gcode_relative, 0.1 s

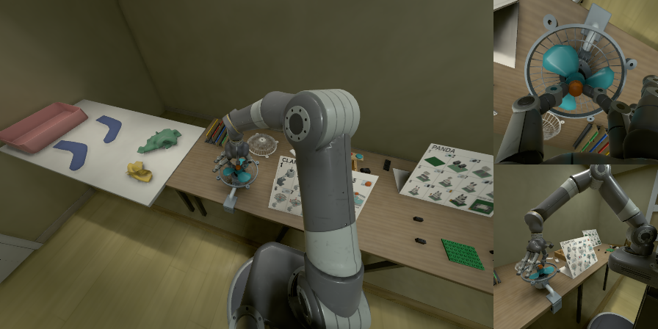R 489 391 162, 0 0 -100, -36 93 0, 22, tips 0 -24 175, 30 119 162, 0 21 178, -30 117 164. Base. Camera 11 181 850, 58 20 -79, 32 -95 0

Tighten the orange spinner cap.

G91 G1 X0.0 Y0.0 Z0.0 A0.0 B0.0 C-12.2 S7.0
M100 (thumb) 0.0 1.8 0.3
M100 (index) 0.0 -1.8 1.6
M100 (middle) 0.0 -2.9 -0.6
M100 (ring) 0.0 -1.6 1.0
